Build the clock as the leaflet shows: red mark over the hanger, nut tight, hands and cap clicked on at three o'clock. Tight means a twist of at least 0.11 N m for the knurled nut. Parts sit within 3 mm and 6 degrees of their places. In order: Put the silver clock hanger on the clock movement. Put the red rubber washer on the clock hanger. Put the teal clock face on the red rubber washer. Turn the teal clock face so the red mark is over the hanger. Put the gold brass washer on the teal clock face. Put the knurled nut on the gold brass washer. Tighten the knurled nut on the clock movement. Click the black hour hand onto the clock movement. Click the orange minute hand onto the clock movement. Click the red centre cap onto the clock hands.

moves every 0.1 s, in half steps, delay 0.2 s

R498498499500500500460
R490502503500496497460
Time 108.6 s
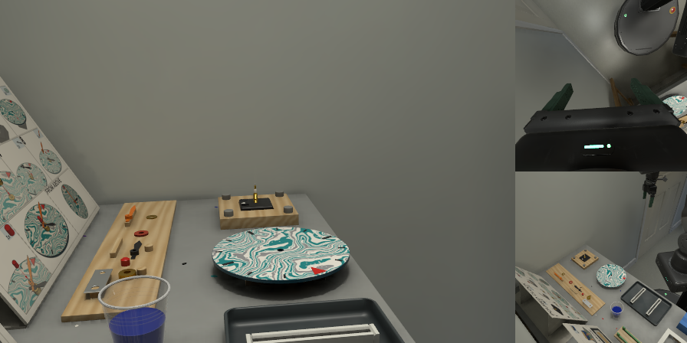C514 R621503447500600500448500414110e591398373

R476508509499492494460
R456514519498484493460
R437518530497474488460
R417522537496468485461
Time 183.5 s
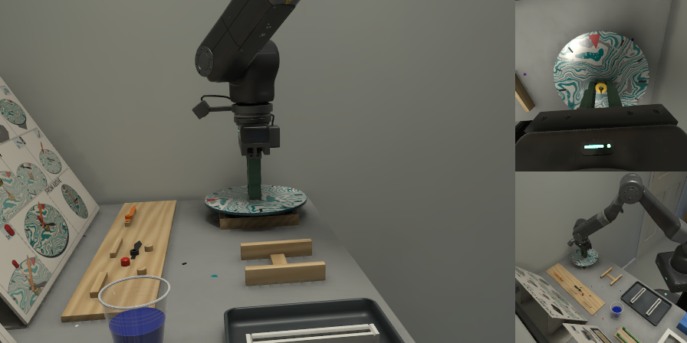C514 R494561461500600500503500600020e526437404

R503498500500538500500
hold
hold
R501500498500500500515
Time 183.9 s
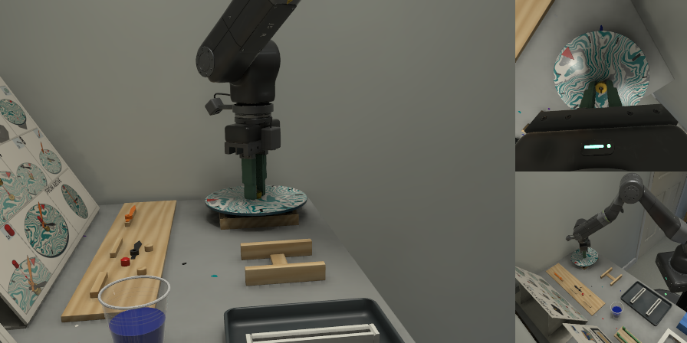C514 R494561461499600500554500584020e527436404

R501500498500500500509
hold
hold
R501498498
hold
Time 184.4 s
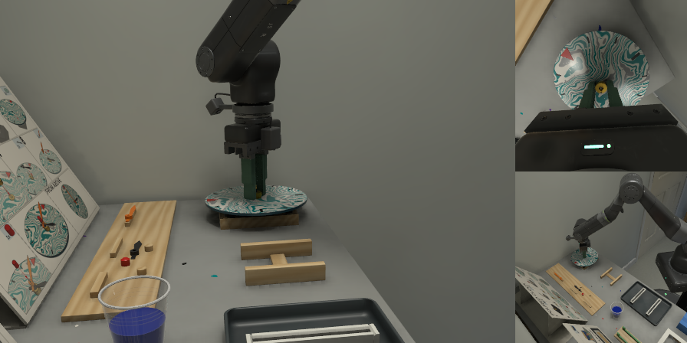C514 R494561461499600500554500584029e526436404

R501498498500496500500
R501498498500472500500
R501496498500446500500
R501496498501418498500
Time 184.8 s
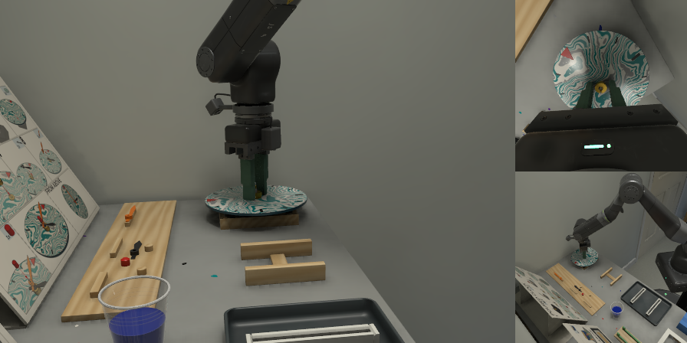C514 R494561461499600500546500589029e527436404

R501496498502396501500
R501498498500386500500
R501496498500384500500
R500496497500384500500
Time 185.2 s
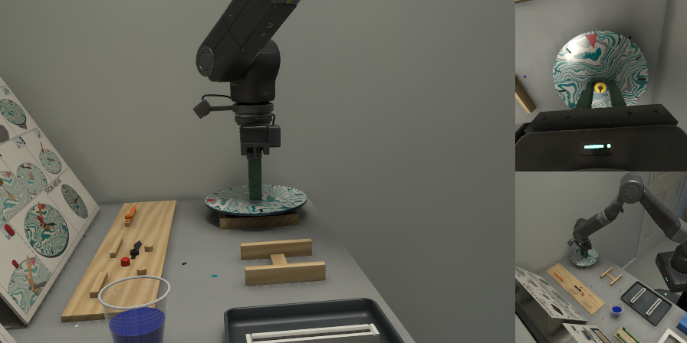C514 R495560462500600500474500597029e527436404

R501496498500386500500
R501498498500386500500
R501498498500384500500
R501498498500384500500
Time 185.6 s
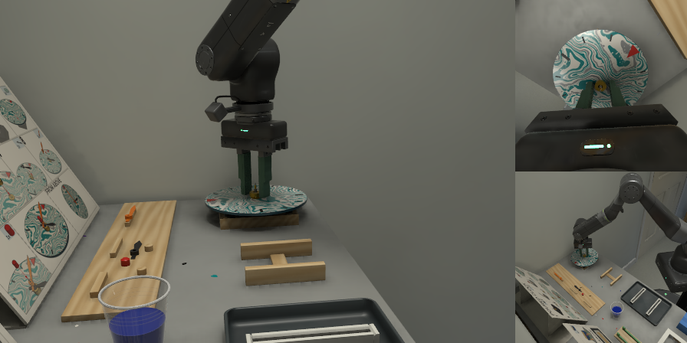C514 R495560461500600500414500551029e527436404

R501498498500386500500
R501498498502386501500
R501498498502384501500
R501498498500384500500
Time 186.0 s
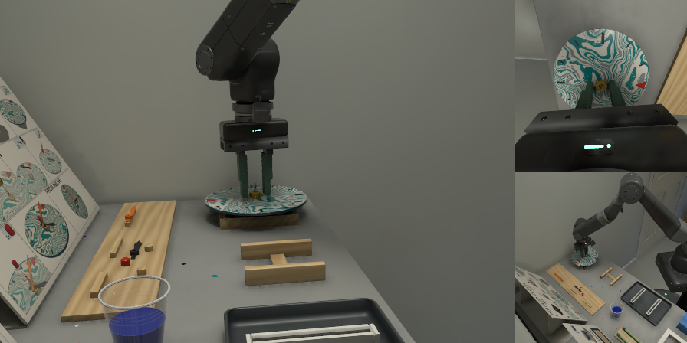C514 R495560461500600500406500466029e527436404

R501498498501386498500
R501498498501386498500
R500498497500384500500
R500500497500384500500
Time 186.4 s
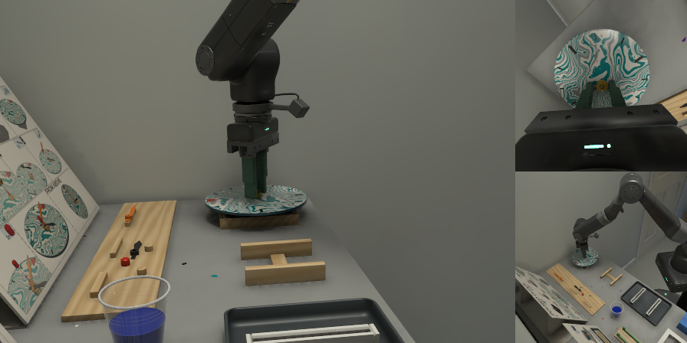C514 R495560462500600500477500403029e527436404

R501500498500386500500
R501498498500386500500
R501498498502386501500
R501498498502384501500
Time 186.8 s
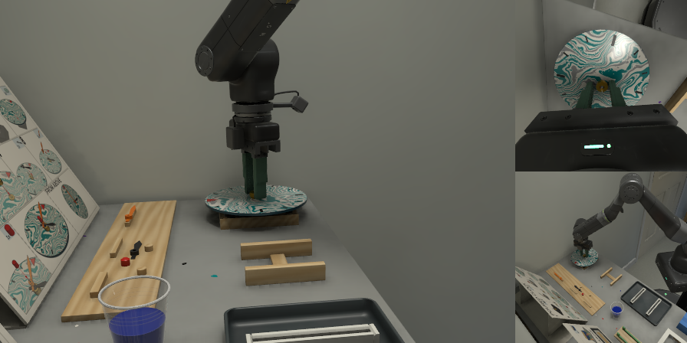C514 R495560462500600500561500421029e527436404

R501498498500384500500
R501498498500386500500
R501498498500390500500
R500498497502406501500
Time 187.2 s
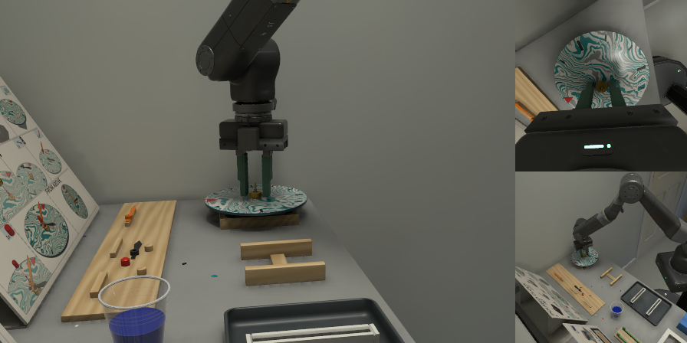C514 R495560462500600500600500497029e527436404

R500498497502430501482
R502498497500462500500
hold
R501498498
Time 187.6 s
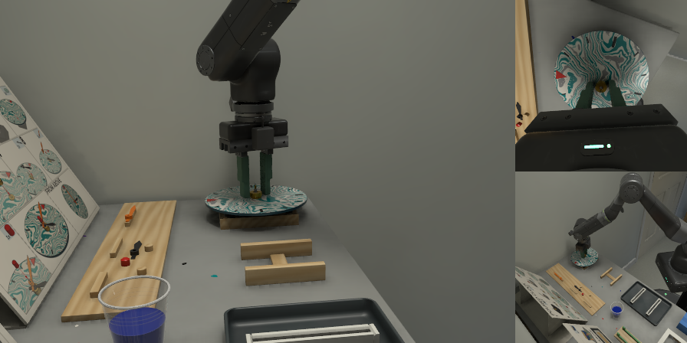C514 R495560461499600500588500548026e527436404

hold
hold
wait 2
R501498498501526498500
R501498498501558498500
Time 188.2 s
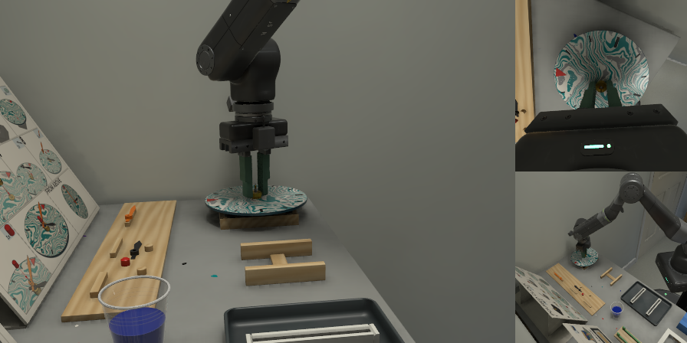C514 R495560461499600500587501549020e527436404

R501498498500586500500
R501498498502604501500
R501498498500612500500
R501498498500616500500
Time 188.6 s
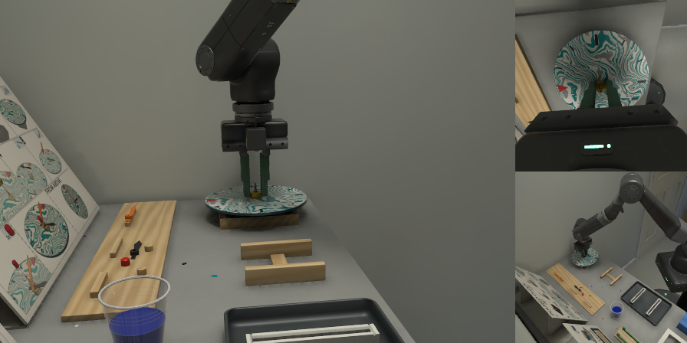C514 R495560461500600501599500490020e527436403

R500498500500616500500
R500498500502614501500
R500498500502614501500
R500498500502616501500
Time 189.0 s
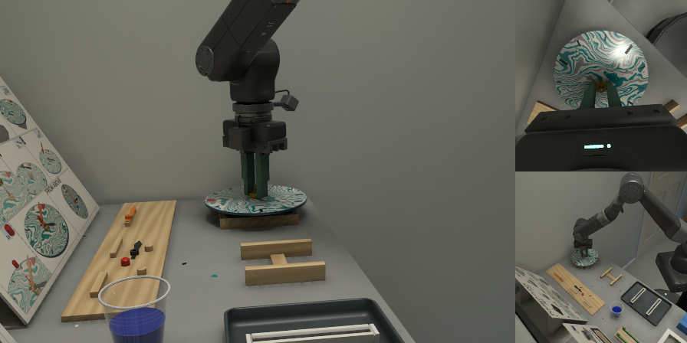C514 R495560461500600500564500423020e527436404

R500498500500616500500
R500498500500616500500
R499498502502616501500
R499498502502614501500
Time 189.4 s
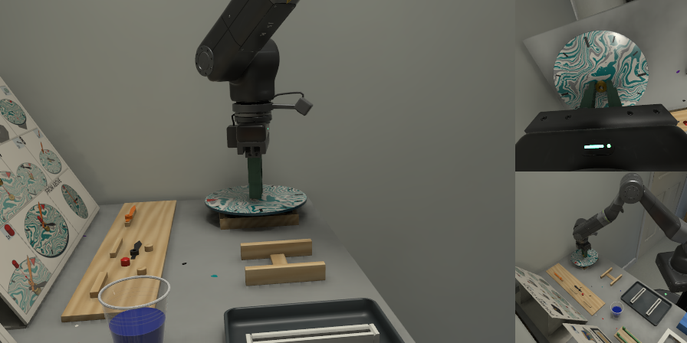C514 R495560461501600500481500402020e526436404

R499498502502614501500
R499500502503616500500
R500500503503616500500
R500500503502616501500
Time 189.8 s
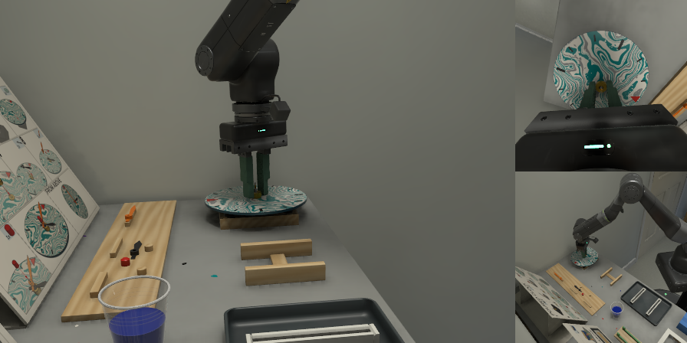C514 R495560461501600500407501463019e526436404

R502498501502616501500
R502500501502614501500
R502500501502614501500
R502498501502616501500
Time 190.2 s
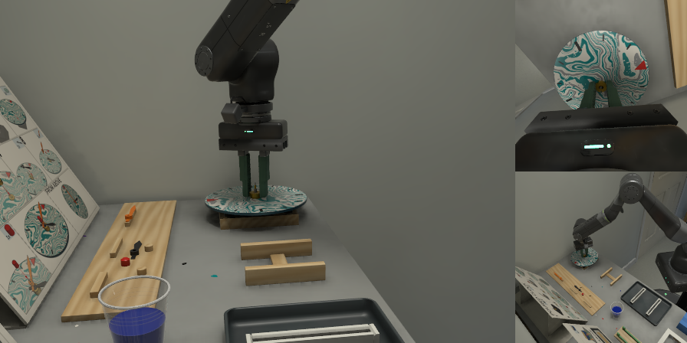C514 R495560461500600500408501538019e526436404

R502498501500616500500
R502498501500616500500
R502500501502616501500
R502500501503612500500
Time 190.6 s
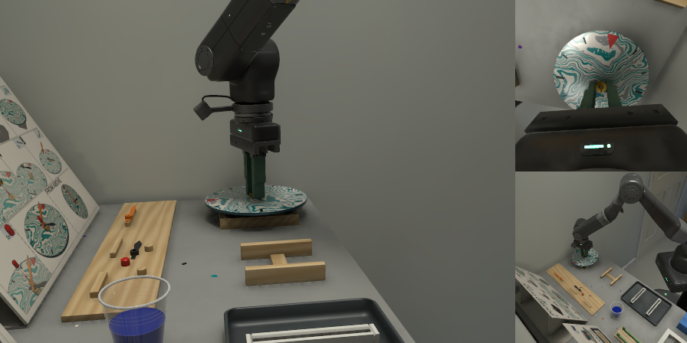C514 R494560461500600499471501596019e527436404

R502498501501592498500
R502498501500568500500
R502498501502538501500
hold
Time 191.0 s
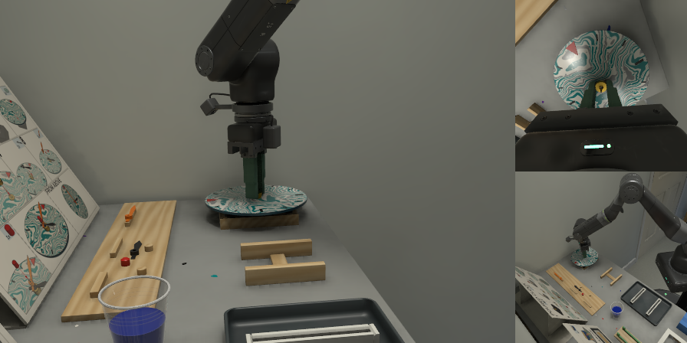C514 R495560461500600499550501587019e527436404

hold
R502498501500500500515
R502498501500500500510
hold
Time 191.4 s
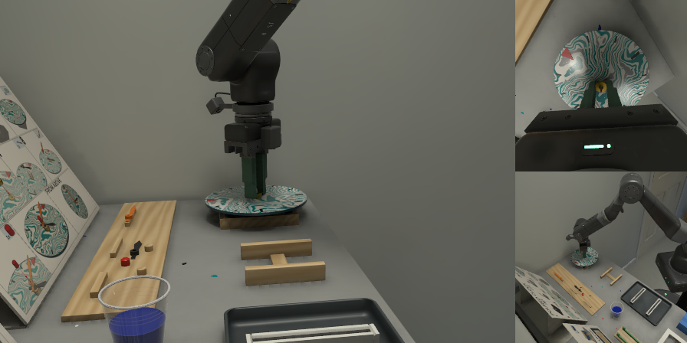C514 R494560461500600500555501584019e527436404

hold
hold
R501500498
R501500496503494500500
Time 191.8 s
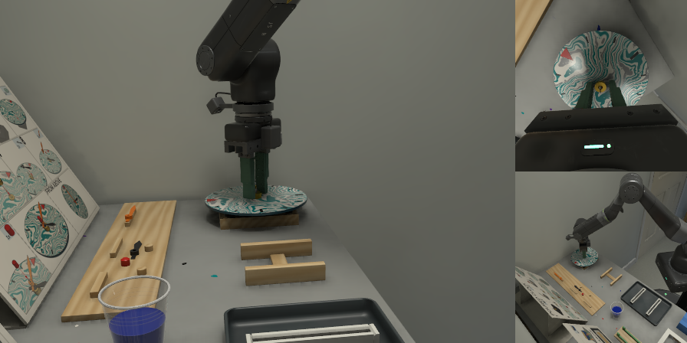C514 R495560462499600500555501584029e527436404

R500498497501472498500
R501496498500446500500
R501498498500416500500
R501498498500394500500
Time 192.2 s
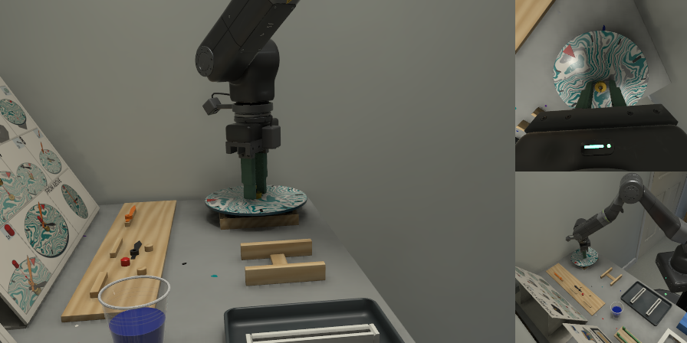C514 R494560462500600500542500591029e526436404

R501498498500386500500
R501498498500386500500
R501496498500386500500
R501496498500384500500
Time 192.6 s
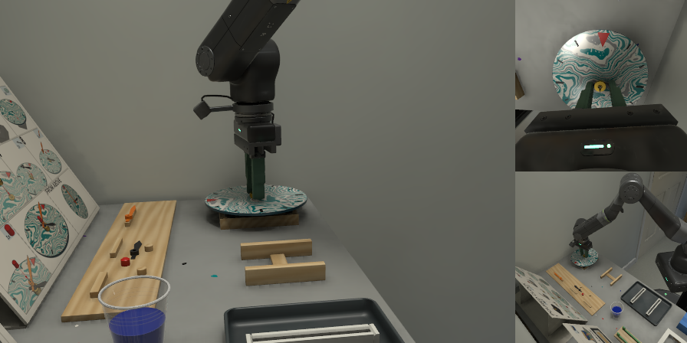C514 R495560462500600500464500593029e527436404

R501498498500384500500
R501498498500386500500
R501498498500386500500
R501498498500384500500
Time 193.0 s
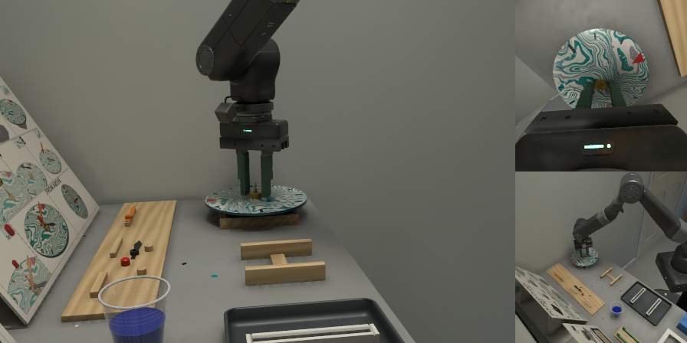C514 R495560462500600500405500531029e527436404

R501498498501384498500
R501498498501386498500
R500498497500386500500
R500500497500384500500
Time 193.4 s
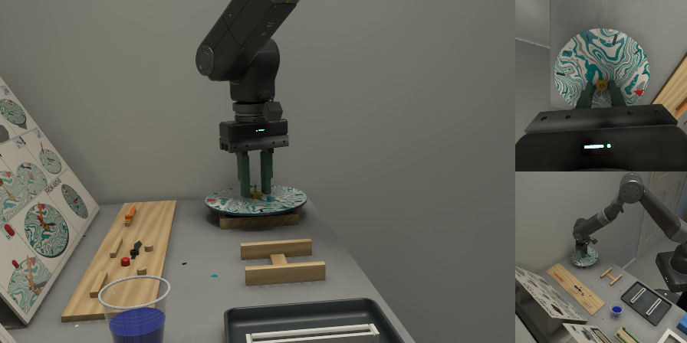C514 R495560462500600500416501446029e527436404

R501498498500384500500
R502498497500384500500
R501498498500386500500
R501498498501386498500
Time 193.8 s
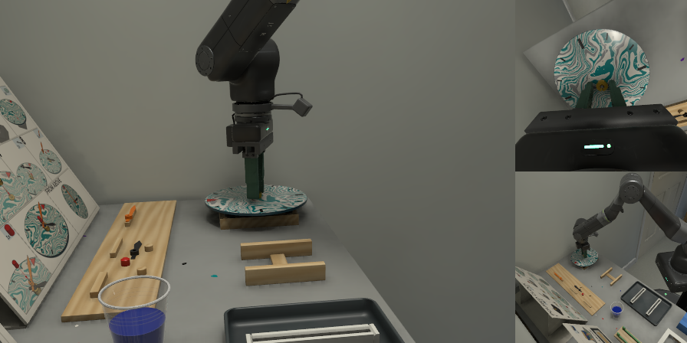C514 R495560462500600500488500401029e527436404

R501498498501384498500
R500498497500384500500
R501498498500386500500
R501498498500386500500
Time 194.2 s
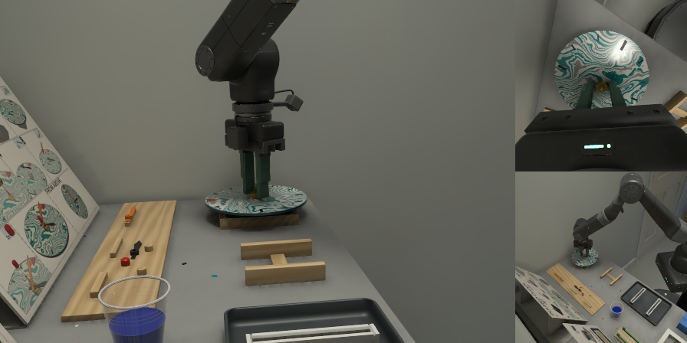C514 R495560462500600501569500428029e527436403

R501498498500384500500
R501498498500388500500
R501498498500408500500
R501498498500432500480
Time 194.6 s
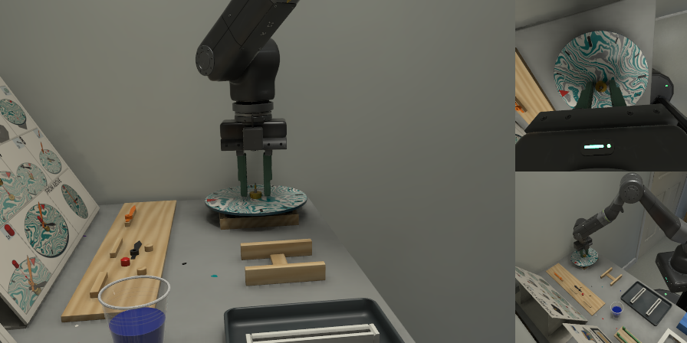C514 R495560462500600500598500518029e527436404

R500500497500462500500
hold
R501498498
R503498500502500501500
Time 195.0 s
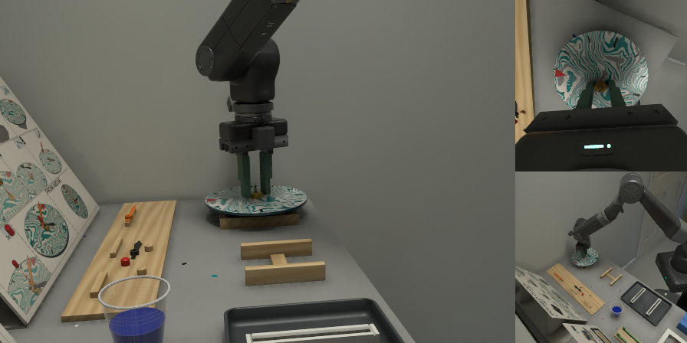C514 R494560461500600500587500549020e526436404

hold
hold
hold
R503498500500528500500
R503498500500558500500
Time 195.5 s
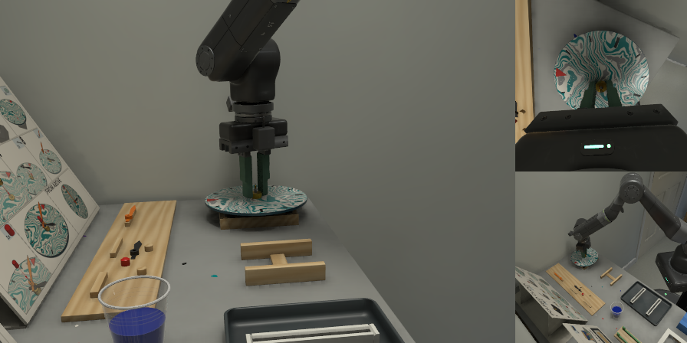C514 R494560461499600501587500549019e527436403

R501498498500586500500
R501498498500606500500
R501498498500614500500
R501498498500614500500
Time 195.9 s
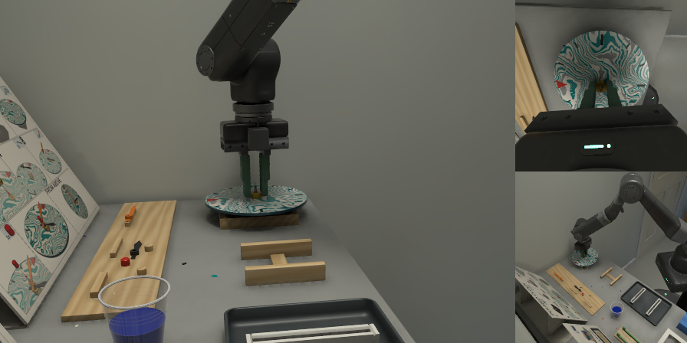C514 R495560461500600501600500500019e527436404

R501498498500614500500
R500498500500616500500
R500498500500616500500
R500498500500616500500
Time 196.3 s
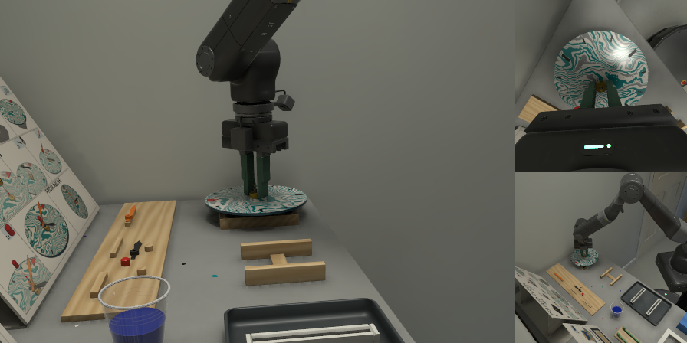C514 R495560461500600500572500431019e527436404

R500498500503616500500
R499498502503614500500
R499498502502614501500
R499498502502616501500
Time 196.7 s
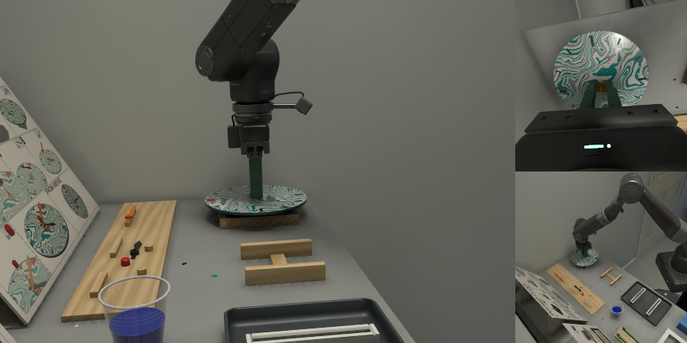C514 R495560461501600500492500400019e526436404

R499498502502616501500
R500498503502614501500
R500498503502614501500
R500498503503616500500
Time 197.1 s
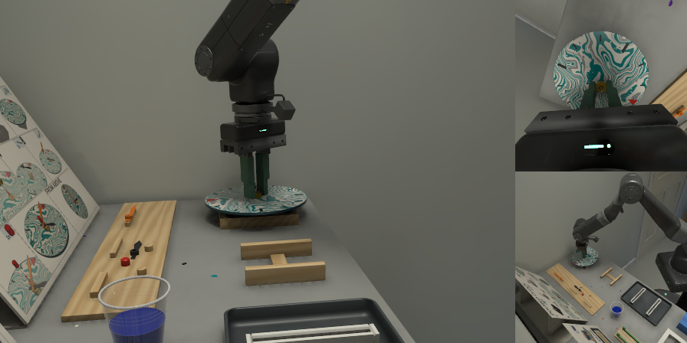C514 R495560461501600499418500443019e526436404

R500500503503616500500
R500500503502616501500
R502500504502616501500
R503498502502614501500
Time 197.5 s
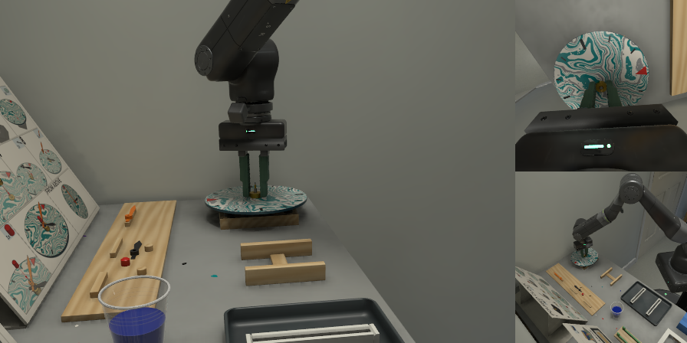C514 R494560461500600499407501538019e526436404

R503500502503614500500
R503500502501616498500
R503500502500616500500
R503500502500612500500
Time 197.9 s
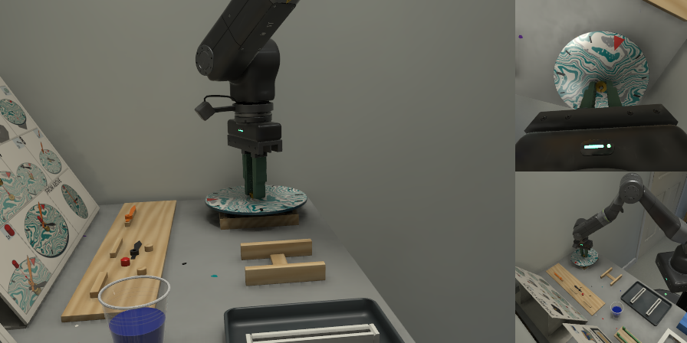C514 R494560461500600499460500592019e527436404

R504500501501592498500
R504500501503568500500
R503498500503538500500
hold
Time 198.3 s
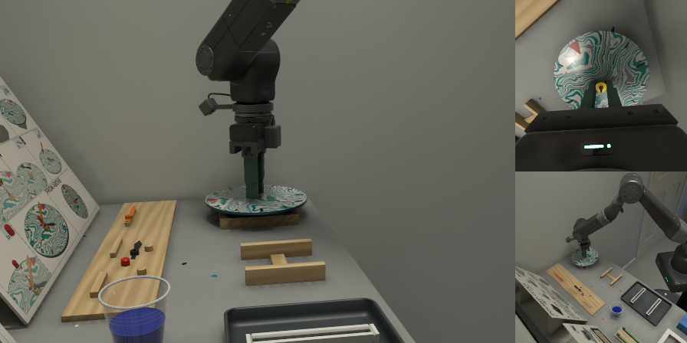C514 R494560461499600500545501589019e527436404

R503498500500502500500
hold
hold
R503498500501498498515
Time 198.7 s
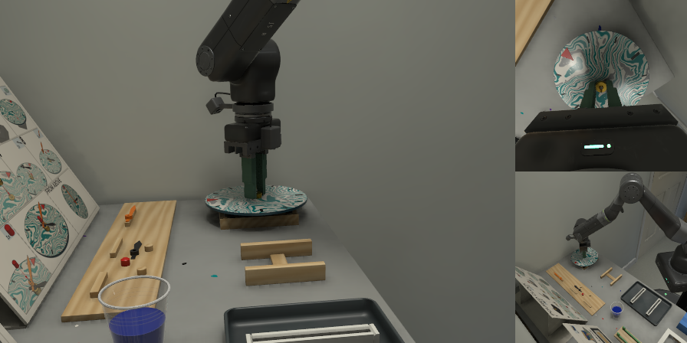C514 R494560461499600500555500584019e527436404

R503498500501498498510
hold
R503498500500500500500
hold
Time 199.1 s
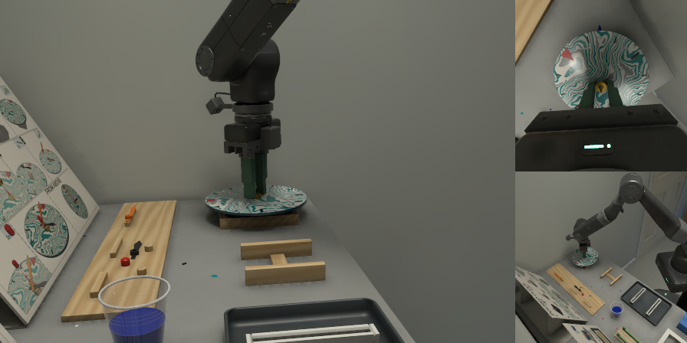C514 R495560461500600500554500584034e527436404

hold
hold
hold
R500498497500496500500
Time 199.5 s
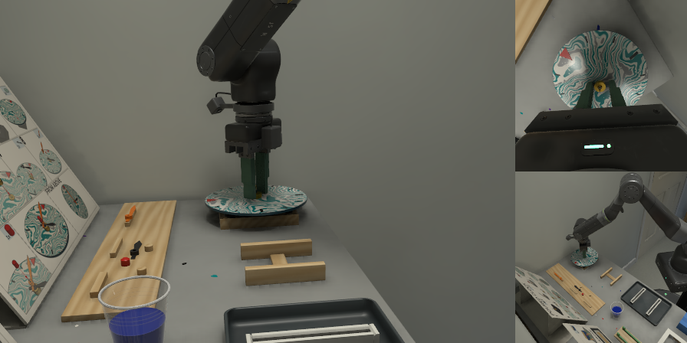C514 R495560462500600500555500584029e527436404

R501498498500474500500
R501498498500448500500
R501498498500420500500
R501498498500400500500
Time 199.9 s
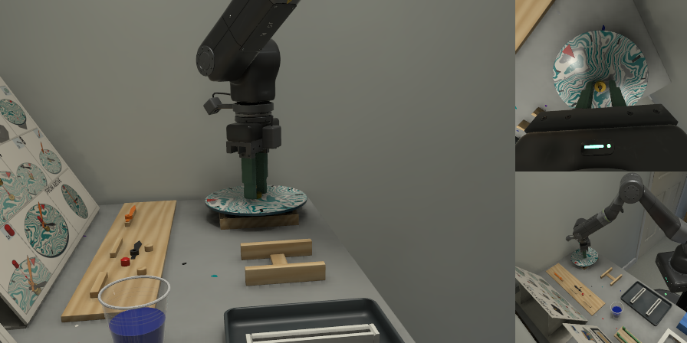C514 R495560462500600500536500593029e527436404

R501498498500392500500
R501496498500390500500
R501496498500390500500
R501498498500392500500
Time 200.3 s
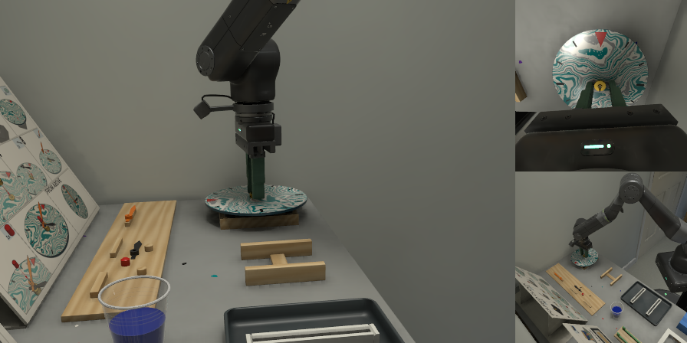C514 R495560462500600500468500595029e527436404

R501498498500392500500
R500498497500390500500
R500498497500390500500
R501498498500390500500
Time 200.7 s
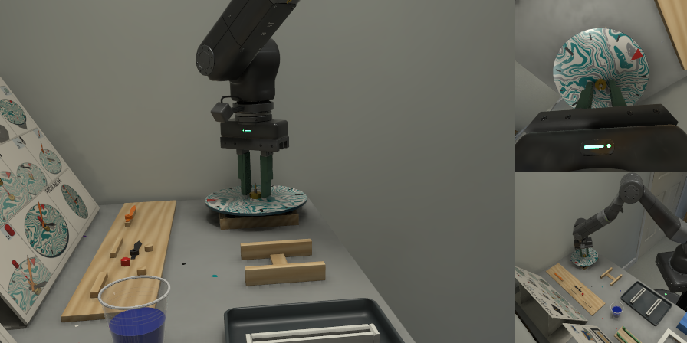C514 R495560462500600500404500530029e527436404

R501498498500390500500
R501498498500390500500
R501498498500392500500
R501498498500392500500
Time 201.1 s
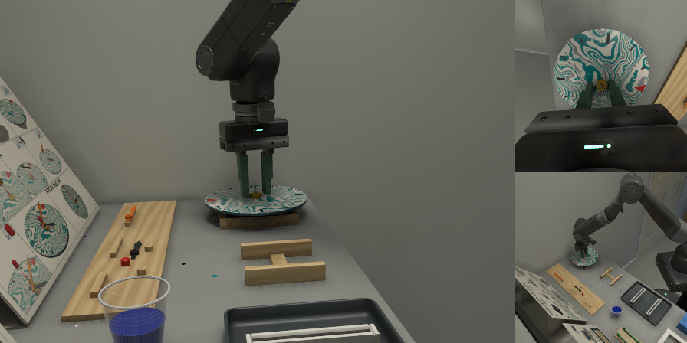C514 R495560462500600500409500458029e527436404

R501498498500390500500
R501498498500394500500
R501498498500412500500
R501498498501434498480
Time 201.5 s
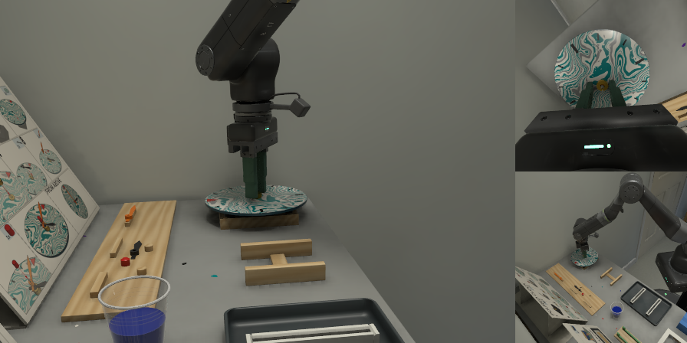C514 R495560462500600500471500404029e527436404

R501498498501464498500
R500498497500488500500
hold
hold
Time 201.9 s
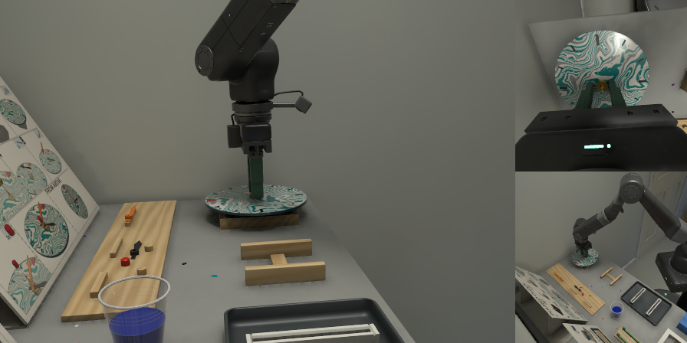C514 R495560462501600500512500401029e527436404

hold
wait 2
R502500501502524501500
R502500501502548501500
R502498501502570501500
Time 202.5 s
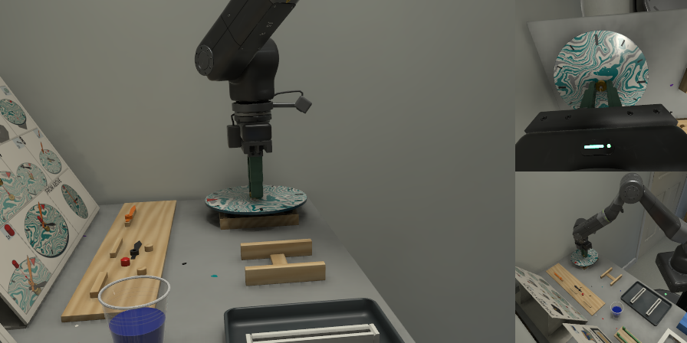C514 R495560461501600500512500401019e526436404

R502498501500588500500
R502498501500594500500
R502498501503596500500
R502498501503596500500
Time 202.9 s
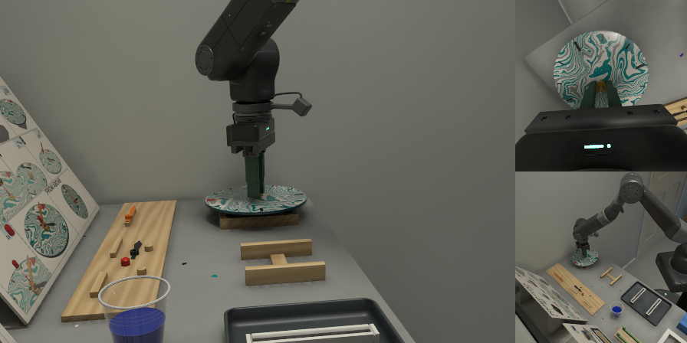C514 R495560461501600499455500411019e527436404

R500498503502596501500
R500498503502596501500
R500498503502596501500
R502498501500596500500
